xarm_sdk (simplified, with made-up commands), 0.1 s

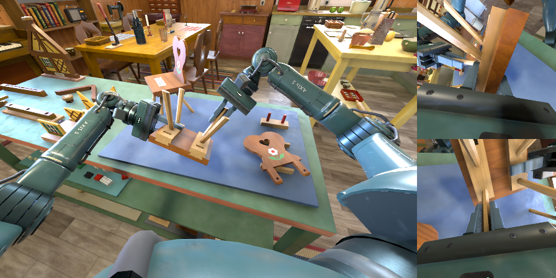R 479 -186 113, -3 67 -74, 57 62 53, 15. L 480 -64 102, -54 -78 -32, -19 48 -86, 29. Base. Head -20 43. Camera 108 -28 415, 69 -25 -68, -34 -94 0
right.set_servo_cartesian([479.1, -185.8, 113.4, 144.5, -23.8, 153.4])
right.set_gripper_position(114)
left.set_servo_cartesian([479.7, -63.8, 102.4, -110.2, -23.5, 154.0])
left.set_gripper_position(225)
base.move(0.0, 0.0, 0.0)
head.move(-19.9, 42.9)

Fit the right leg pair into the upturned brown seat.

right.set_servo_cartesian([481.3, -186.9, 112.7, 144.3, -23.9, 153.2])
right.set_gripper_position(1)
left.set_servo_cartesian([479.4, -63.7, 103.0, -110.1, -23.6, 153.9])
left.set_gripper_position(11)
base.move(-0.2, 0.1, 0.0)
